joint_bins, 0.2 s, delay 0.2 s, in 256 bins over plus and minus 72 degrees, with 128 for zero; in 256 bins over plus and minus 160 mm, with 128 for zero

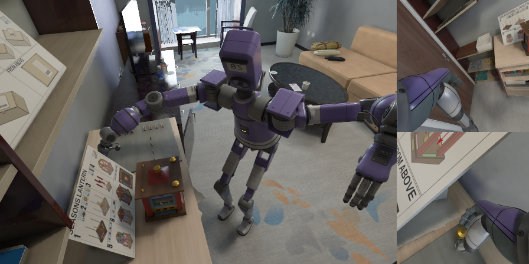R joints 109 48 -106 41 108 -37 -7, 659 -465 25, -4 1 -100, 100 -8 -4, 39, tips 14 20 124, 24 73 125, 6 74 125, -10 40 66. L joints 92 121 -38 106 115 -78 -4, 300 500 368, 0 0 -100, -100 0 0, 96, tips 15 12 123, 21 -106 124, 4 -106 125, -13 -107 122. Torso joints 424. Base. Camera 860 422 893, -57 -53 -63, -66 75 -4

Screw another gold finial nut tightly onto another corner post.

128 128 128 128 128 128 128 61 128 125 128 128 131 128 128 131 128 128 128 128 128 128 128 128 128 128 128 255 128 128 128 128 128 128 128 128 128 128 128 128 128 128 128 128
